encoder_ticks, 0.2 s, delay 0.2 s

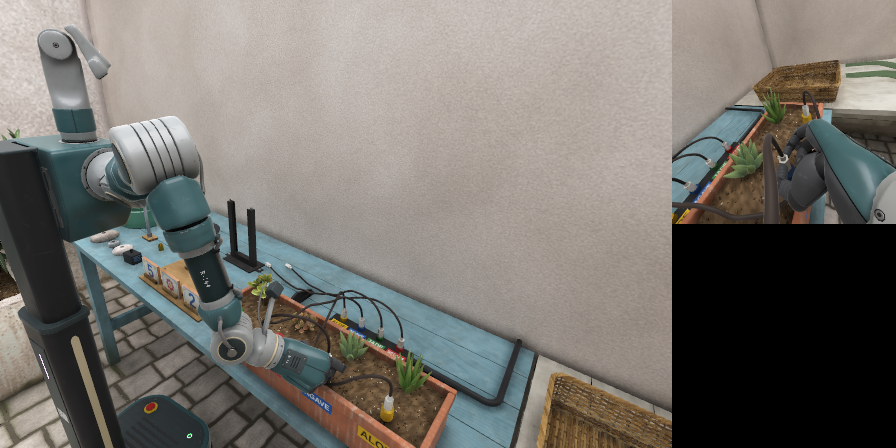R joints 41 125 -126 102 114 44 70, 95 -682 151, 74 -7 -66, -9 -100 1, 3, tips 18 34 107, 19 58 109, 6 45 63, -10 43 56, -22 42 50. Torso joints 745. Base. Camera -375 -915 690, 82 42 -40, 48 -88 6
2520,3467,615,3214,3345,2543,2846,3,18,34,107,19,58,109,6,45,63,-10,43,56,-22,42,50,745,0,0,2048

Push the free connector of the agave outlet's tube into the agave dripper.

2526,3457,605,3211,3350,2549,2841,0,22,61,87,25,33,89,6,45,63,-10,44,55,-22,42,51,745,0,0,2048
